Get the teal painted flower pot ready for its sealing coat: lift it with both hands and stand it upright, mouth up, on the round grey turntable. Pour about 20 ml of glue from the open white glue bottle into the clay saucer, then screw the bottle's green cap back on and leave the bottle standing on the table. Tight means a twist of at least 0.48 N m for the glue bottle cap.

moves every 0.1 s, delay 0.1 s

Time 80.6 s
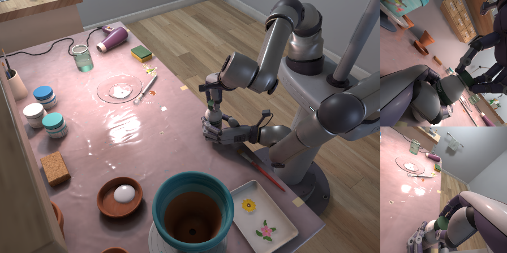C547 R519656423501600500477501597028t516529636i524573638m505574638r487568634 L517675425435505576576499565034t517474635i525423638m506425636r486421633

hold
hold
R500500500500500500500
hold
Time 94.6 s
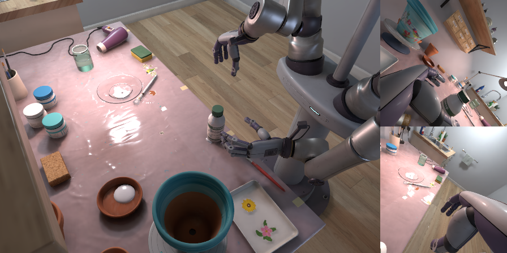C547 R530636450501600499448501585069t516508637i526594638m505595638r484595634 L537664402435505576576500565095t517504636i528393638m506393638r483393633

hold
hold
hold
hold
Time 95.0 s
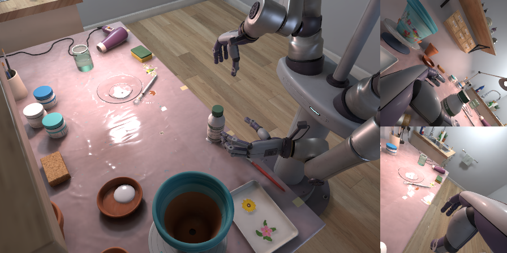C547 R530636450501600499448501585069t516508637i526594638m506595638r484595634 L537664402435505576576500565095t517504636i528393638m505393638r483393633

hold
hold
hold
hold
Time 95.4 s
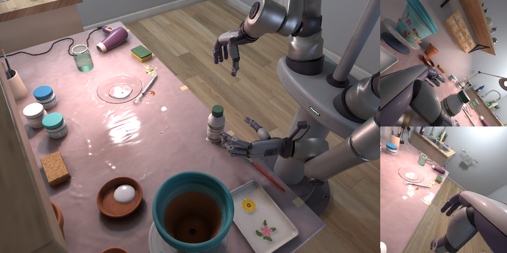C547 R530636450501600499448501585069t516508637i526594638m506595638r484595634 L537664402435505576576500565095t517504636i528393638m506393638r483393633

hold
hold
hold
hold
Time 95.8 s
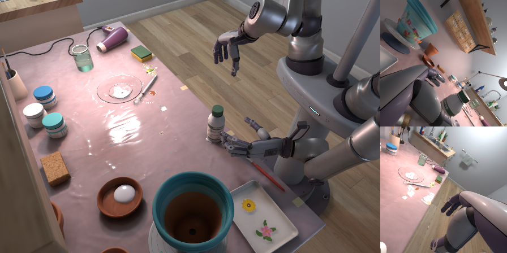C547 R530636450501600499448501585069t516508637i526594638m505595638r484595634 L537664402435505576576500565095t517504636i528393638m506393638r483393633

hold
hold
hold
hold
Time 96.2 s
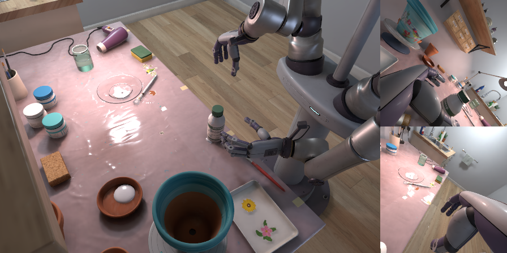C547 R530636450501600499448501585069t516508637i526594638m506595638r484595634 L537664402435505576576500565095t517504636i528393638m505393638r483393633

done
